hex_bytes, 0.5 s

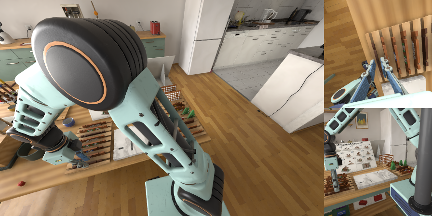R -362 538 172, 0 100 0, -27 0 96, 20. Base. Camera 1387, 0 72 70, 100 0 0

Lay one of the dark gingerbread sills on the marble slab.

8047FA8A4800800800DAC800800800
